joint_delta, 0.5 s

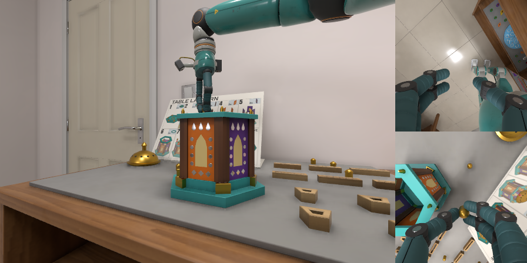R joints 132 61 -90 62 -70 101 -133, 609 -257 189, 0 -1 -100, 95 -30 0, 4, tips 0 -10 145, 12 12 146, -12 10 146. L joints 155 106 -91 122 -54 110 -37, 327 324 235, 0 0 -100, 0 -100 0, 35, tips 0 27 145, 12 -25 146, -12 -25 146. Torso joints 402. Base. Head -25 0. Camera 180 -37 122, 91 -42 0, -42 -91 0

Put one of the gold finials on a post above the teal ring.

R522573506692528484639496t500507497i500493497m500494498 L500500500500500500500501t500501500i500499500m500499500 B500500500
